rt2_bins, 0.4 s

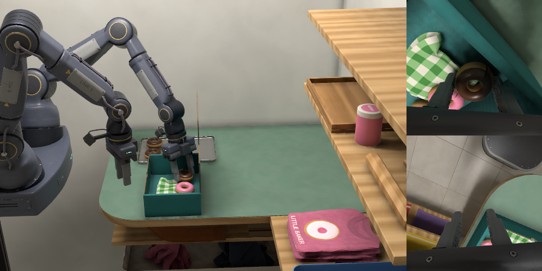R 387 -199 183, 0 0 -100, -50 87 0, 35. L 553 70 34, 16 -19 -97, 76 65 0, 53. Base. Camera 605 -1617 1000, 1 90 -44, 100 -2 -2

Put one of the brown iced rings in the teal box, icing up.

0 128 128 128 128 128 128 173 128 128 122 128 129 128 91 128 128 128
